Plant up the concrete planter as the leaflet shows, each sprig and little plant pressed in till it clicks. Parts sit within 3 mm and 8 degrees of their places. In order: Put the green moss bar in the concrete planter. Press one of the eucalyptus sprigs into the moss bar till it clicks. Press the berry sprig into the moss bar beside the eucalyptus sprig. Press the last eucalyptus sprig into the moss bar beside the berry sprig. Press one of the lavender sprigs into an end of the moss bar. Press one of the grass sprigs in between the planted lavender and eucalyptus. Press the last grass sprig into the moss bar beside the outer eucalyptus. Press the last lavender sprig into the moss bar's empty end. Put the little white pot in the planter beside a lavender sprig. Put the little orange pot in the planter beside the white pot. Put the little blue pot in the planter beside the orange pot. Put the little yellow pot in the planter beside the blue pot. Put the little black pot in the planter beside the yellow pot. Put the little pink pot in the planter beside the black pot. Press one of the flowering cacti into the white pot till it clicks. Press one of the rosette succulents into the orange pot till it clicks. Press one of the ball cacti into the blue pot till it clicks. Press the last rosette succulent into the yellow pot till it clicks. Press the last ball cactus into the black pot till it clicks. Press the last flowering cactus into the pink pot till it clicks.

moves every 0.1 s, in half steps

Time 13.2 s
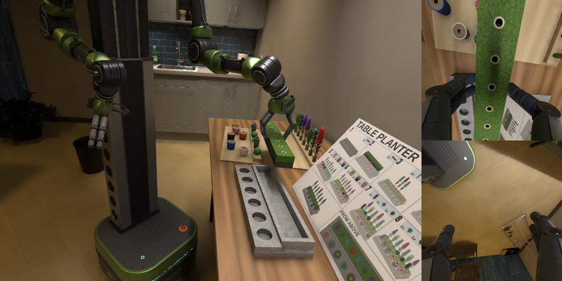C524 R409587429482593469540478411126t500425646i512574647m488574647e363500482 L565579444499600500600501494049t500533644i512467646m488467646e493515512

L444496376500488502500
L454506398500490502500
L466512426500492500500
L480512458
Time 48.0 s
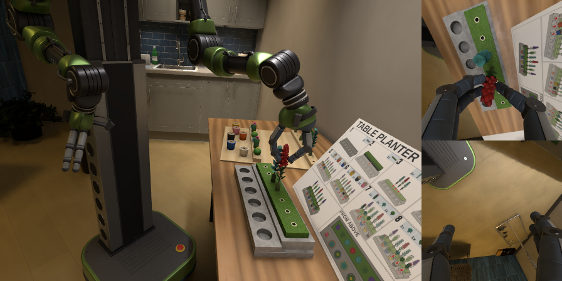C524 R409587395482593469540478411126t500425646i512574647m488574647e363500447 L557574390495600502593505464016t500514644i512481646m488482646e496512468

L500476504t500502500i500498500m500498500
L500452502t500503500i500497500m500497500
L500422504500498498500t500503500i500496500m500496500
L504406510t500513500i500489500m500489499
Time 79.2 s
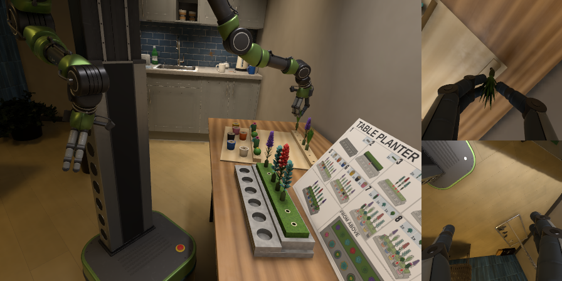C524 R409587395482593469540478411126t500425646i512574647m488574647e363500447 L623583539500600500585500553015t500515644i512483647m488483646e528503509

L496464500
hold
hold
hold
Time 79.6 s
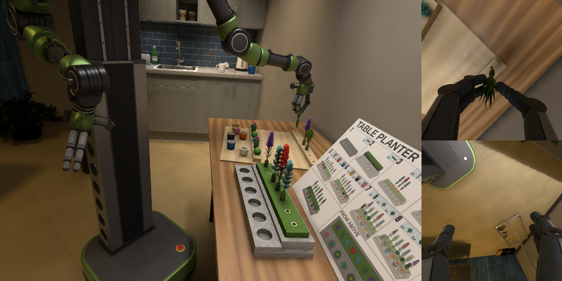C524 R409587395482593469540478411126t500425646i512574647m488574647e363500447 L623580539500600500585500553015t500515644i512483647m488483646e527503509

hold
L482492494
L460488488500500502500
L430482478498500504500
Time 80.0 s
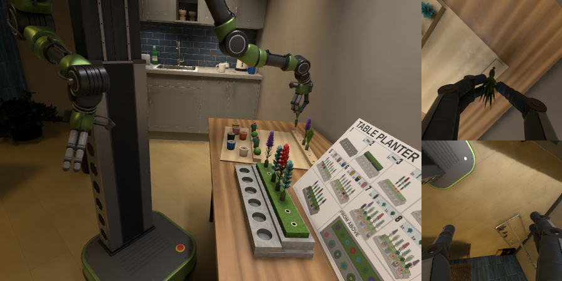C524 R409587395482593469540478411126t500425646i512574647m488574647e363500447 L620579538499600500585501553015t500515644i512483647m488483646e524505508

L408476472
L390472468496500504500
L382470466496500504500
L382470468496500506500
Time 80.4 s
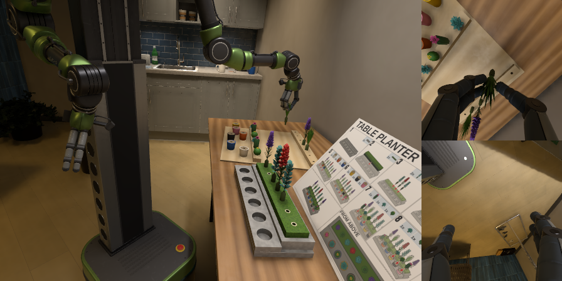C524 R409587395482593469540478411126t500425646i512574647m488574647e363500447 L603575533498600498585503553015t500515644i512483647m488483646e508513504

L390472468
L408478474498500506500
L432484480
L458490488498500504500
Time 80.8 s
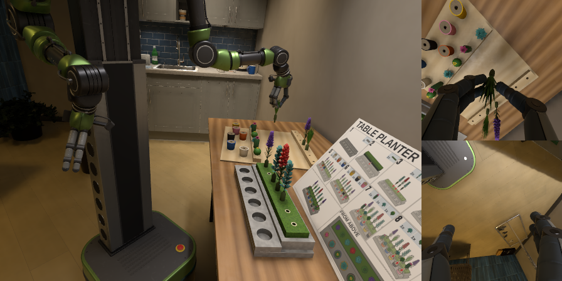C524 R409587395482593469540478411126t500425646i512574647m488574647e363500447 L588571529496600497585505553015t500515644i512483647m488483646e493517500

hold
Lt500480491i500520492
hold
L498498500
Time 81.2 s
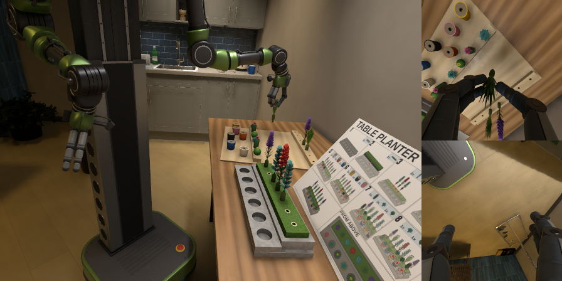C524 R409587395482593469540478411126t500425646i512574647m488574647e363500447 L587571529495600497585506553015t500515644i512483647m488483646e492517499

hold
B502497502
B507490508
B515480516
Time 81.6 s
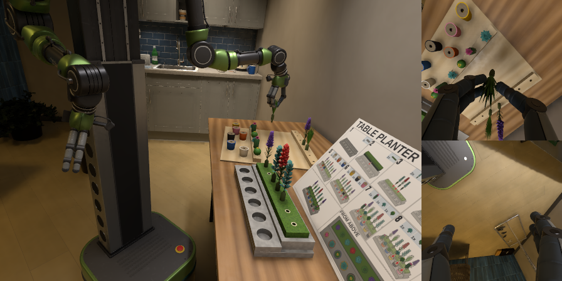C524 R409586393482593468541478412126t500425646i512574647m488574647e363500444 L586571529494600496584507554015t500515644i512483647m488483646e491517498

B524470524
B530461530
B535455535
B537452538
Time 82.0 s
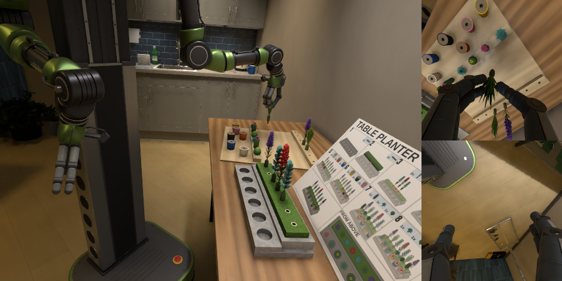C524 R415587371485593467549478416126t500425646i512574647m488574647e365501419 L579571522495600496579506561015t500515644i512483647m488483646e487517483

B538452538
B536455537
B532459534
B527465528
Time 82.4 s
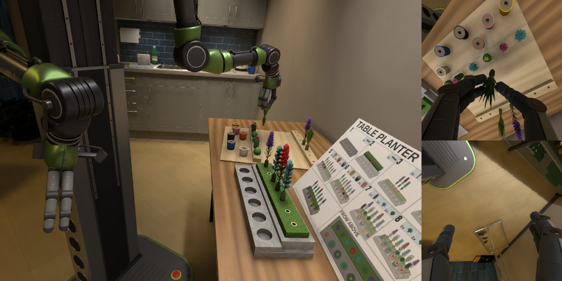C524 R425587344489593466558478421126t500425646i512574647m488574647e370500386 L571571512495600496572506569015t500515644i512483647m488483646e484517464

B521474521
B513484513
hold
Lt500481492m500520492
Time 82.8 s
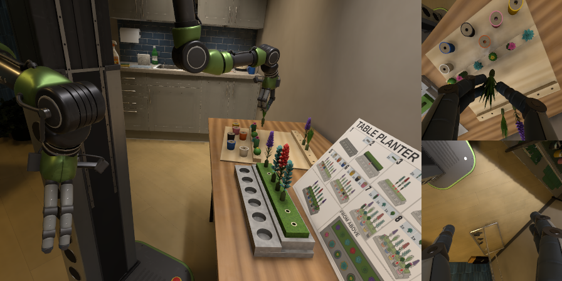C524 R430587334490593466561479424126t500425646i512574647m488574647e373500374 L569570508495600496569506572015t500515644i512483647m488483646e484517457

hold
hold
hold
hold
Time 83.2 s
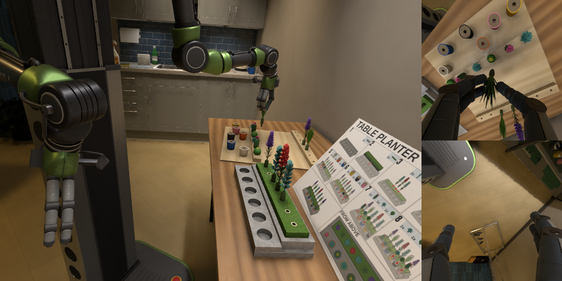C524 R430586336491593465561478424126t500425646i512574647m488574647e373500374 L569571510496600495569507572015t500516645i512483646m488483646e484517457

hold
hold
hold
hold
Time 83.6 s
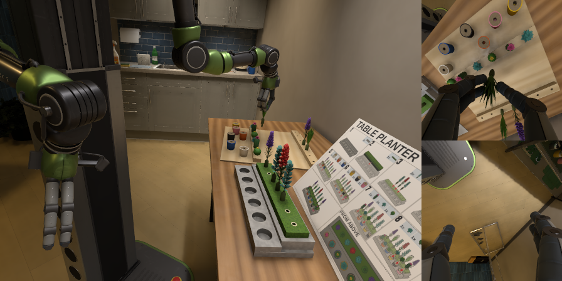C524 R430587335490593465561478424126t500425646i512574647m488574647e373500374 L569571509495600495569506572015t500516645i512483646m488483646e484517457

L498478498
L498452490
L496424468500502500500
L490410442
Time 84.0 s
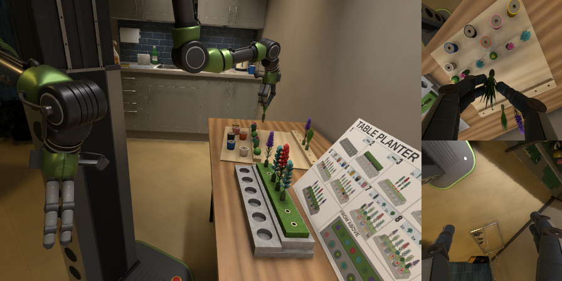C524 R430587335490593465561478424126t500425646i512574647m488574647e373500374 L569565508496600495569506572015t500516645i512483646m488483646e484517457

L486410414500504500500
L482418392498506500500
L482432378498508500500
L479444370498510502500
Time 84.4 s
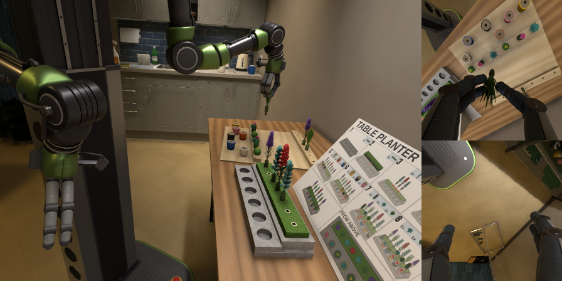C524 R430587335490593465561478424126t500425646i512574647m488574647e373500374 L566550490496600496572506570015t500516645i512483646m488483646e479518453

L479456366498512502500
L479462362498514502500
L479468360498516500500
L479472360498518500500
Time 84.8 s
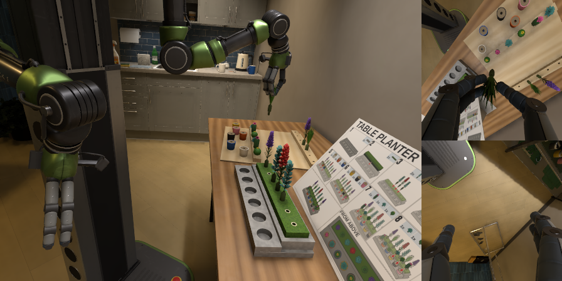C524 R430587335490593465561478424126t500425646i512574647m488574647e373500374 L563544468495600496577506564015t500516645i512483646m488483646e473518450

L479474360498518500500
L479476360498520500500
L479478358498520500500
L479484358498522502500
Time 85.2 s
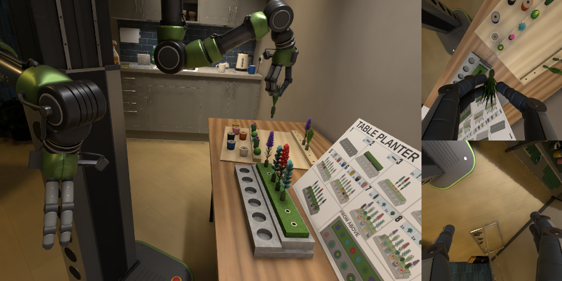C524 R430587335490593465561478424126t500425646i512574647m488574647e373500374 L561540448495600497583506556015t500516645i512483646m488483646e470518451

L479494356498522502500
L481508360498522500500
L481532368498520500500
L484558384498516500500
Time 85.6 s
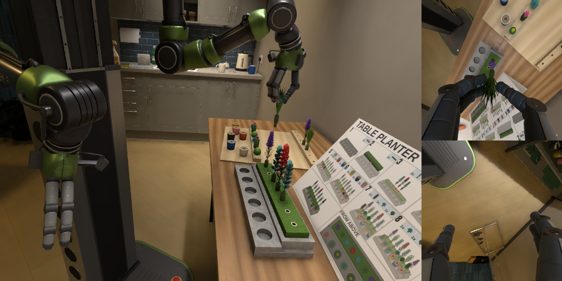C524 R430587335490593465561478424126t500425646i512574647m488574647e373500374 L557542423494600497589506545015t500516645i512483646m488483646e472518450

L488590418498512502500
L492616452
L496630480
L496630494
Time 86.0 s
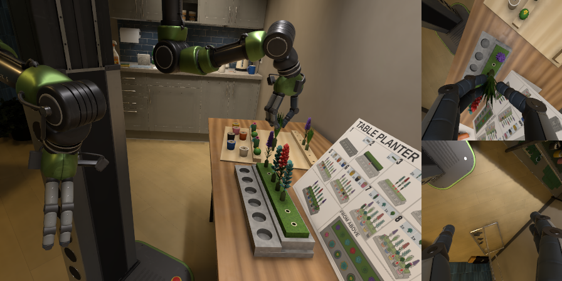C524 R430587335490593465561478424126t500425646i512574647m488574647e373500374 L556557415493600497591507541015t500516645i512483646m488483646e471518451

L498612498
L498586500498500498500
L498552500
hold
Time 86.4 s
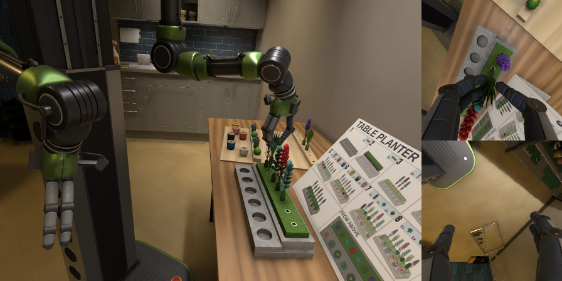C524 R430587335490593465561478424126t500425646i512574647m488574647e373500374 L556573415494600497591507541015t500516645i512483646m488483646e469518452

hold
hold
hold
hold
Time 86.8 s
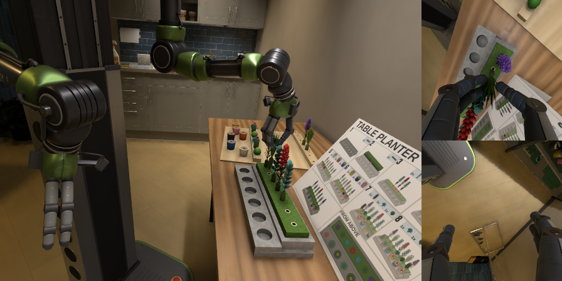C524 R430587335490593465561478424126t500425646i512574647m488574647e373500374 L556574415494600496591507541015t500516645i512483646m488483646e469518452

hold
L500500500
hold
hold
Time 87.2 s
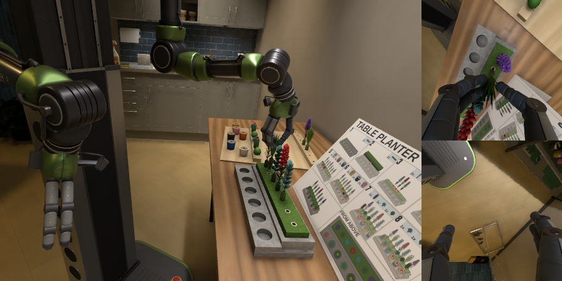C524 R430587335490593465561478424126t500425646i512574647m488574647e373500374 L556574415494600496591507541015t500516645i512483646m488483646e469518452

L500502500
L500506500
L500508500500500498500
L500510500
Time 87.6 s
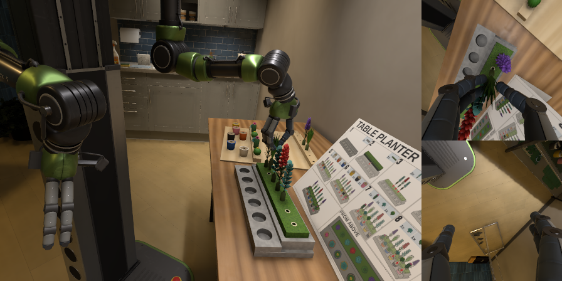C524 R430587335490593465561478424126t500425646i512574647m488574647e373500374 L557575414494600496591507541015t500516645i512483646m488483646e469518452

L500512500502500498500
L500512500502500498500
L500512500
L500512500
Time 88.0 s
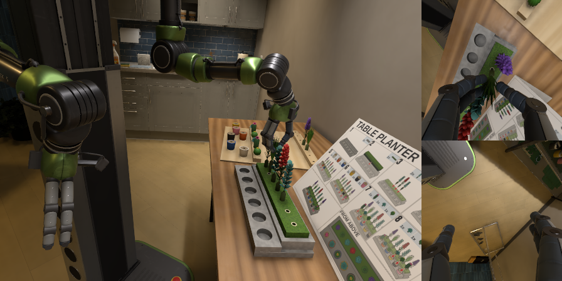C524 R430587335490593465561478424126t500425646i512574647m488574647e373500374 L557577414495600497591505541015t500516645i512483646m488483646e469518452

L498514500
L498516500
L498516500
L500514500
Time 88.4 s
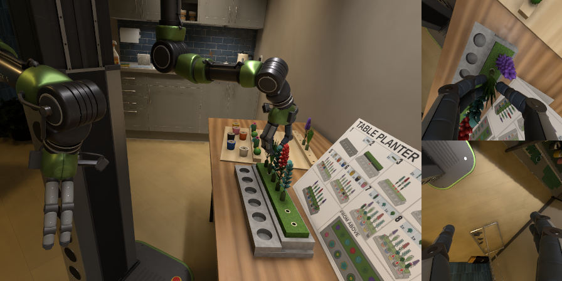C524 R430587335490593465561478424126t500425646i512574647m488574647e373500374 L556579414495600497591505541015t500516645i512483646m488483646e469518452

L500514500
L500514500
L500514502
L500514502t500481492i500520491m500520491
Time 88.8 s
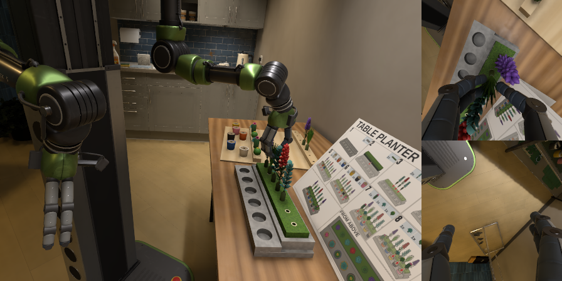C524 R430587335490593465561478424126t500425646i512574647m488574647e373500374 L557582414495600497591505541015t500516645i512483646m488483646e469518452

L500514502
L498516500
L498520502
L498526502
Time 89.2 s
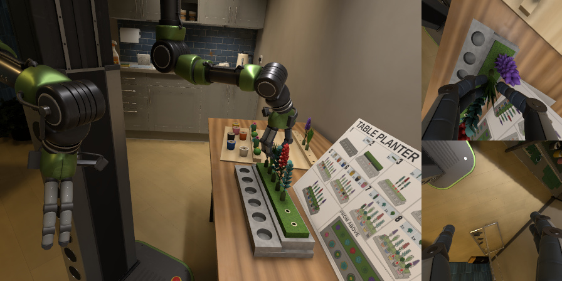C524 R430587335491593465561478424126t500425646i512574647m488574647e373500374 L557583414496600497591505541015t500516645i512484646m488484646e469518452

L502500500500500500500
L500498502t500478489i500517494m500517494
hold
hold
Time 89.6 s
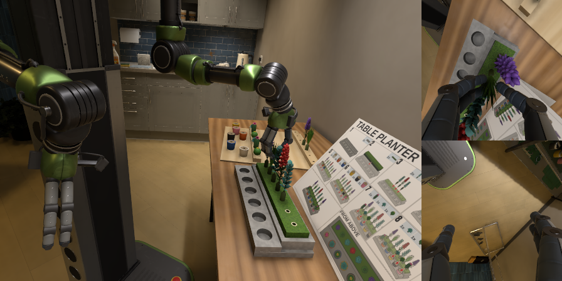C524 R430587335491593465561478424126t500425646i512574647m488574647e373501374 L557583414496600497591505541015t500516644i512483646m488483646e469518452

hold
hold
L498500500t500483492i500515494m500515494
L498496500t500493497i500506498m500506498
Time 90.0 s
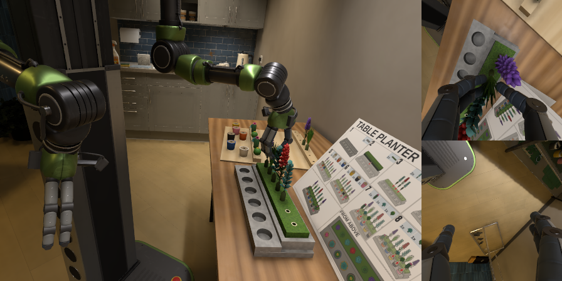C524 R430587335491593465561478424126t500425646i512574647m488574647e373500374 L557582414496600497591505541016t500516644i512483646m488483646e469518452

L498476500t500501500i500499500m500499500
L500452502t500502500i500498500m500498500
L504420506502500498500t500503500i500497500m500497500
L508398514502498498500t500503500i500496500m500497500
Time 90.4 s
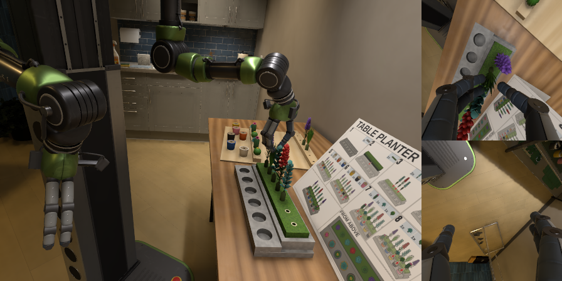C524 R430587335490593465561478424126t500425646i512574647m488574647e373500374 L557574415497600498591504541022t500519645i512480646m488480647e469518452

L526398536502494498500t500511501i500489500m500490500
L548412558502492500500t500516501i500486500m500486500
L570440580502490500500m500488500
L582464596502488500500
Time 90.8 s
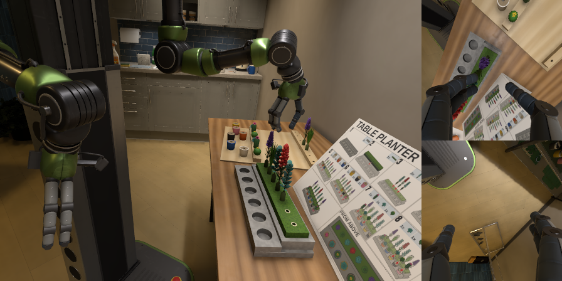C524 R430587335491593465561478424126t500425646i512574647m488574647e373500374 L563562422497600498589503545047t500532646i512468647m488468647e472518450

L588484604502488498500
L588498606502490498500
L588508606504492496500t500501500
L588514606504494496500
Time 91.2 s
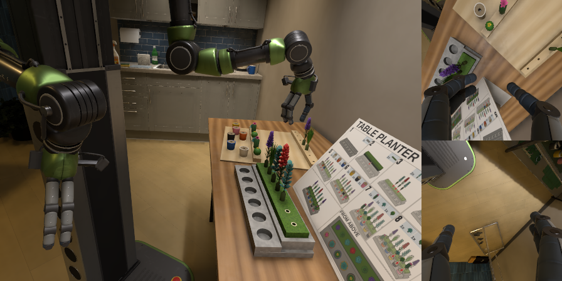C524 R430587335490593465561478424126t500425646i512574647m488574647e373500374 L580561441498600499586502550053t500535646i512466647m488466647e481517448

L588518606
L588520606502496498500
L588520606502498496500
L588522606
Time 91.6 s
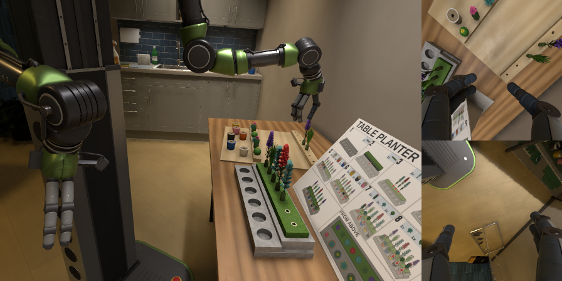C524 R430587335490593465561478424126t500425646i512574647m488574647e373500374 L593564456499600499586502552053t500536646i512466647m488466647e493516450

L588524606
L586526604502502498500
L584530600502504498500
L578532594502506498500
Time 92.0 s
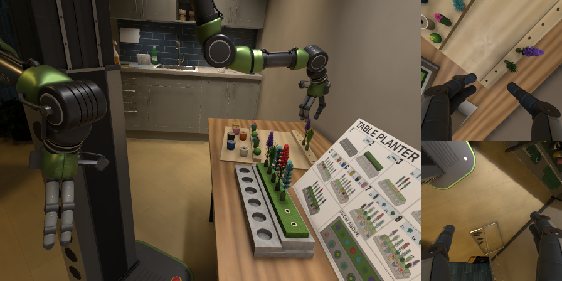C524 R430587335490593465561478424126t500425646i512574647m488574647e373500374 L609569475499600500586501551053t500536646i512466647m488466647e507511454

L562534574
L542532552
L522524528
hold
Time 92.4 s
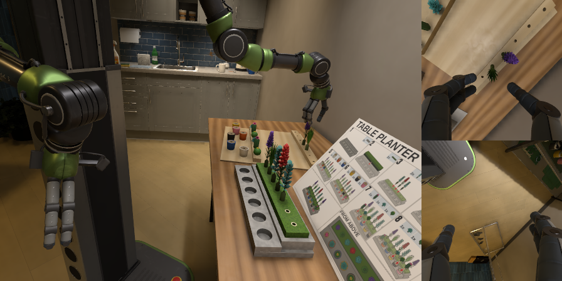C524 R430587335490593465561478424126t500425646i512574647m488574647e373500374 L616574484499600500587500549053t500536646i512466647m488466647e517506459

hold
hold
hold
hold
